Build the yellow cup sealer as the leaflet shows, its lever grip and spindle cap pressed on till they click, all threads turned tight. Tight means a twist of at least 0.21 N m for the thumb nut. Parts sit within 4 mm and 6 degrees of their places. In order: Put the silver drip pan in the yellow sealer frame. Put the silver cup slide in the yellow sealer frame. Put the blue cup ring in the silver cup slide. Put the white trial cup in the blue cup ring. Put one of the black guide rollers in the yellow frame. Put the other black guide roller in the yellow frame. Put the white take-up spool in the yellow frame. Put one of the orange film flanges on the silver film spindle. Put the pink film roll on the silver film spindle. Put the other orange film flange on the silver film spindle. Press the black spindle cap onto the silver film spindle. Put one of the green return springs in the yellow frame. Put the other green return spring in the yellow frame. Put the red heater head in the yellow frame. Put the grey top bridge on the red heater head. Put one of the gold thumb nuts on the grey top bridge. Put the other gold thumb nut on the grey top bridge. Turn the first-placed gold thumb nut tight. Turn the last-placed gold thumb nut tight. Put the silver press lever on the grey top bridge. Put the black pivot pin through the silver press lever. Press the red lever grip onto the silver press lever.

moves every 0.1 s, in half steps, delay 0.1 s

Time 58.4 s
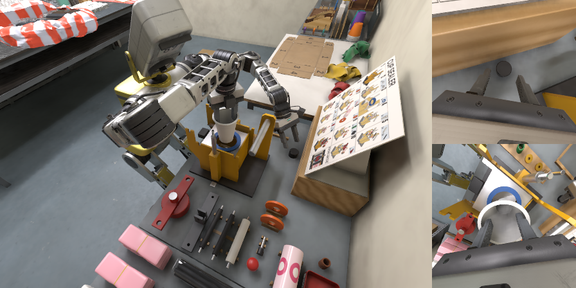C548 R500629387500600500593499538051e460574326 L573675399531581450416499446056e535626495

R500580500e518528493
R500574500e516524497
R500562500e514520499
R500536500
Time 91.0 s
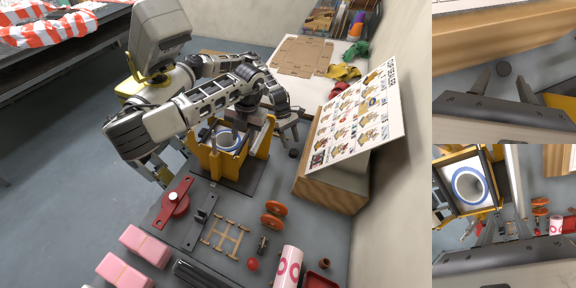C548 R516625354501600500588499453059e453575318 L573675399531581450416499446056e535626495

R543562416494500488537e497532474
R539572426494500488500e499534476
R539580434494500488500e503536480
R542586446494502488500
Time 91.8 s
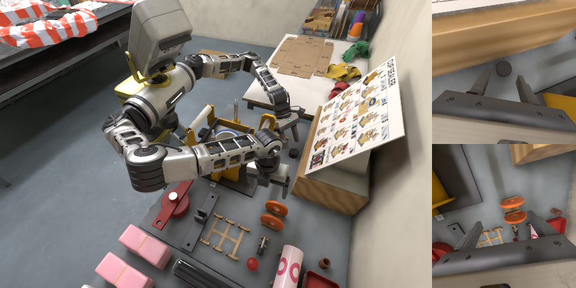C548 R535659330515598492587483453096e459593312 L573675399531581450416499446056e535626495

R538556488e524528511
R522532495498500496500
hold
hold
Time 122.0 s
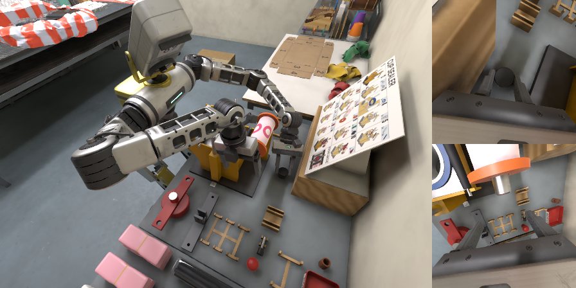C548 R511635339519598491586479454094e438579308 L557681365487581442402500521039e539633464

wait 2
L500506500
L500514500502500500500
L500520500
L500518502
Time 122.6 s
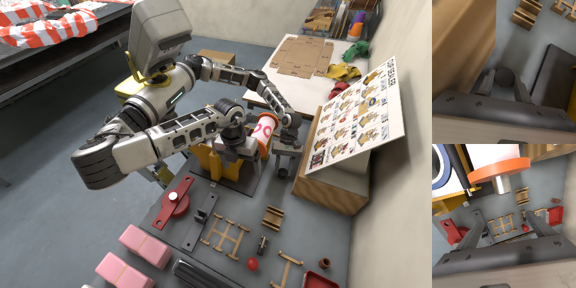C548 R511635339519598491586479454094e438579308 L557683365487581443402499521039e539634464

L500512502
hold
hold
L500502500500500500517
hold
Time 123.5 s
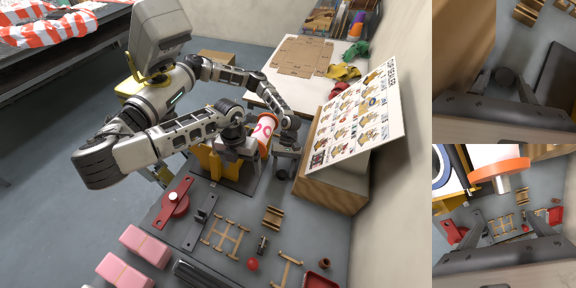C548 R511635339519598491586479454094e438579308 L557685365487581443402500521056e538635464

R520534497518504491500 L507462526
R534556495527508487500 L507462530502506498500e507474524
R546574494535510483500 L507474528504510498500
R556584500541510480500 L505484530506518496500
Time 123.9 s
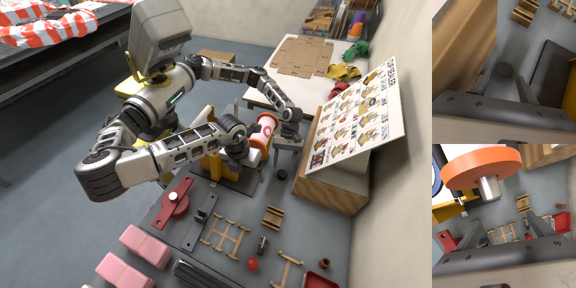C548 R518646338528596508582481446094e438589303 L558678371486582444403500525056e540631469

R562584507545510480500e509572480 L508490538506526496500
R567578523543510484500e526568491 L512492554508530494500
R572570537541508486462e538566500 L515494569508532494500
R576558553537506486500 L514492588510536494500
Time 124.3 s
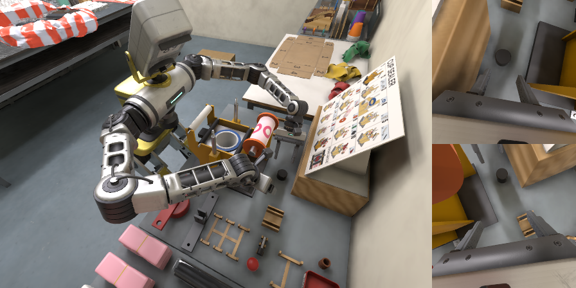C548 R532663343540585535576491436092e443603300 L560676382479585452410503544056e540628473

R575548561534506489500 L510490602510538496500
R569540563528504491500 L503488610508542496500
R563532559522504493500 L495490614508544496500
R550524548512502496500e549528530 L479490615508546498500
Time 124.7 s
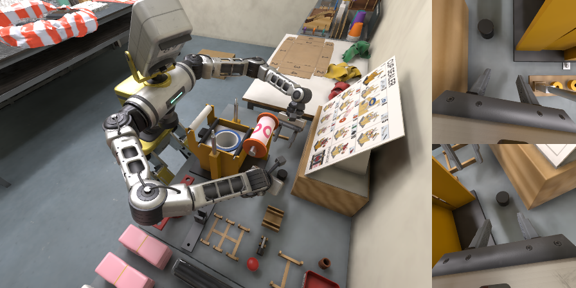C548 R546672355546573550574500432056e454616305 L561673405470589465428503569056e538626485

R536518537 L467490611506546500500
R519508521 L450490604506550502500e479484565
R506504508 L434490595506552504500e478482559
L415490580504554506500
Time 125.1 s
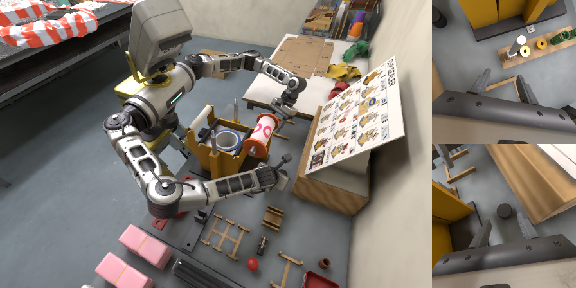C548 R551675360547572551574500432056e459618309 L551671427460590482457499590056e534623498

L403492566502556508482
L392494549503558512500
L389494535503558514500
L395494518501556516500
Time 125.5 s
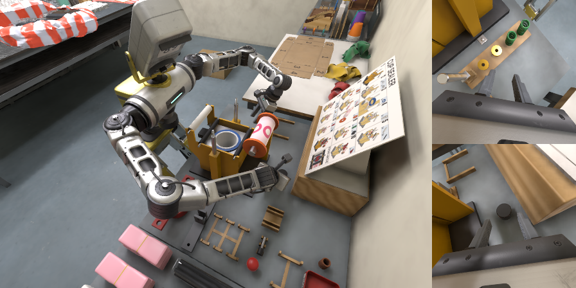C548 R551675360547572551574500432056e459618309 L529670439450587502497496600038e530624505

L404494508499552516500
L420496501499540514500e509506482
L436498497499528512500e509502482
L446500492
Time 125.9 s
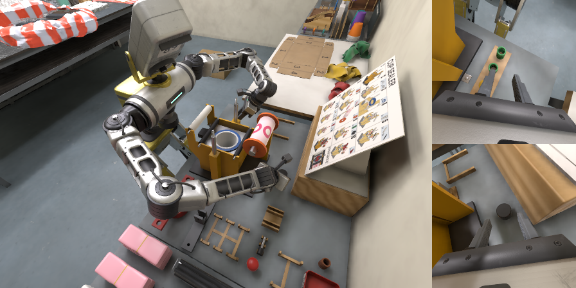C548 R551675360547572551574500432056e459618309 L512669439445582517528499596038e532625501

R500500500502500500500 L452500490500504504500
L470500493
L490500496500500500500
hold
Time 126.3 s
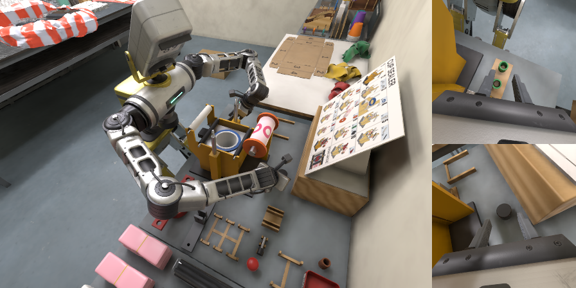C548 R551675360547572552574501432056e459618309 L505669438444581518530499595038e533626500

hold
R510514510
R519528519 L500500500
R523536525 L500500500
R523534523
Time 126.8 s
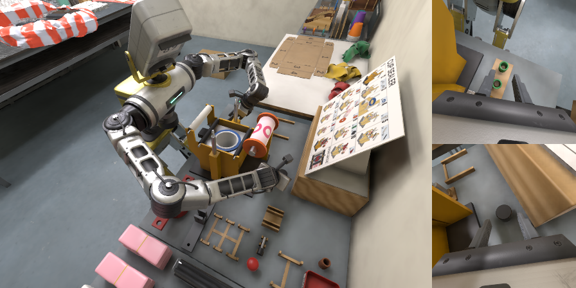C548 R554678362547572552573501432056e463621312 L505669438444581518530499596038e533626500

R519528519
R513520515
R508510508
hold
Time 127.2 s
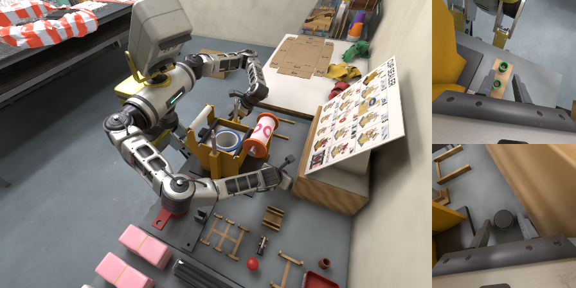C548 R557684366547572552574501432056e466625315 L505669438444581518530499596038e533626500

R500500500
R498500500500500500460
R500500500500500500460
R500500500500500500460
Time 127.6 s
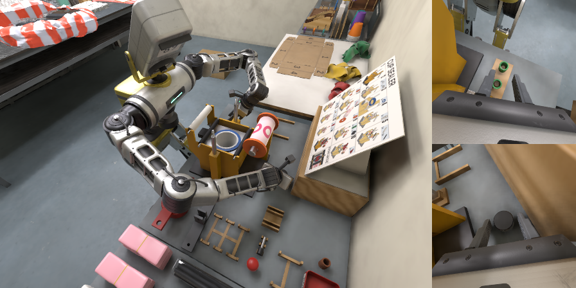C548 R557684366547572552574501432039e466625315 L505669438444581518530499596038e533626500

R500500500500500500490
R500500500500500500490
R500500500500500500490
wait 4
R500486500502504502500
R498474498504508504500
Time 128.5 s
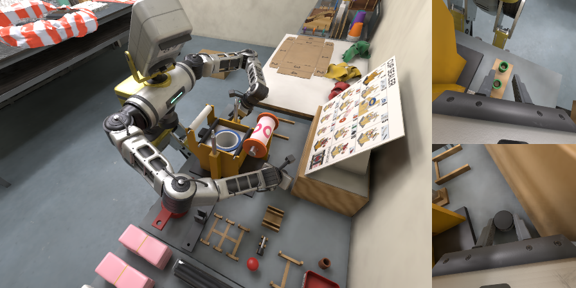C548 R558683366547572551573502431039e466624315 L505669438444581518530499596038e533626500

R496474494508516510500e496474492
R492482488517524515500e490474488
R481482479525534521500
R471476465531544527500
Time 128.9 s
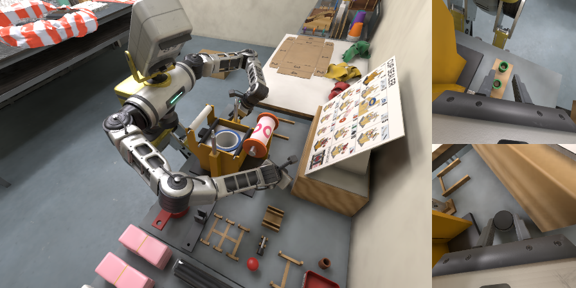C548 R555679364548571551559517421039e464619312 L505669438444581518530499596038e533625500

R458464450537554530500
R447458438542558536500
R441450430546560538500e426454457
R439448430546562538500e418452461
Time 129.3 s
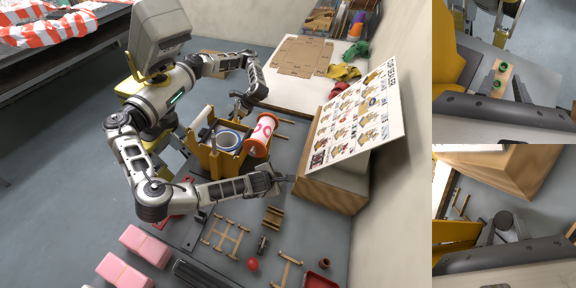C548 R547671353552569551521547414038e454614305 L505669438444581518530499596038e533626500

R439440436548564538500e417458467
R438434445552564540500e417458475
R438424459554562542500e419456483
R441416476556562540500e417466487
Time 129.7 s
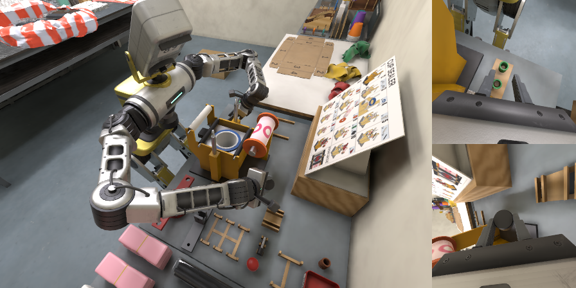C548 R532656339557566550462575446038e432601297 L505669438444581518530499596038e533626500

R444412494556562540500e422468493
R446414508554562540500e430472499
R455422520552556538500
R465436525547550532500e458482504
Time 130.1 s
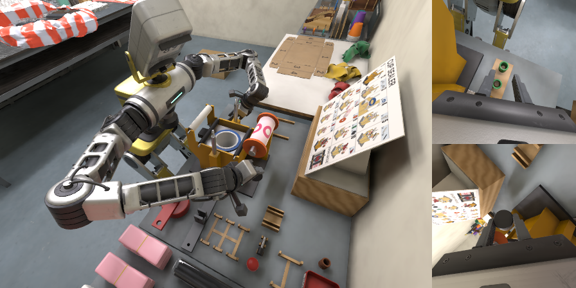C548 R520637340561563549428569500038e417595297 L505669438444581518529499596038e533626500

R477454523541542526500e474488503
R487470521533534523500
R497484514525524517500
R500494510516516509500
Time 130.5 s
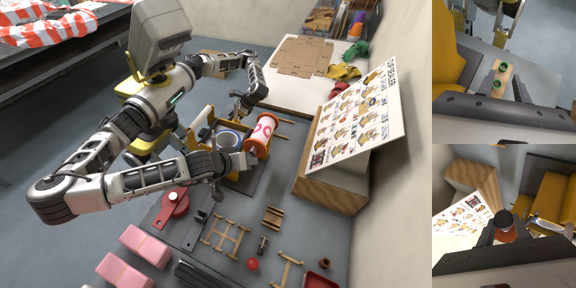C548 R517630344563561548422554533038e413593297 L505668438444581518530499596038e533626500

R500498504510508504500
hold
hold
hold
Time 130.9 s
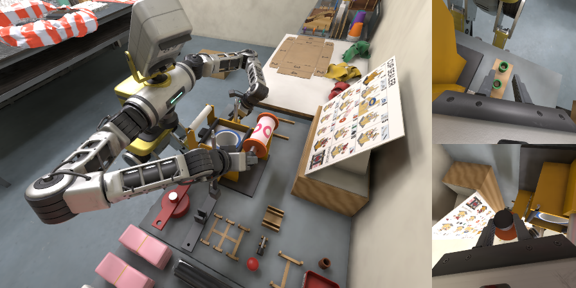C548 R517630345564560549423549540038e413592298 L505669438444581518530499596038e533626500

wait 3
R504500506498502502500
R506500512
R509500518
R511500518
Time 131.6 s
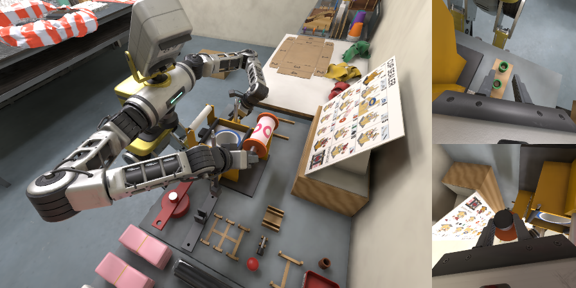C548 R518630347563561547423549540038e415591298 L505669438444581518530499596038e533626500

R513500525
R517500531
R515498533500498498500
hold
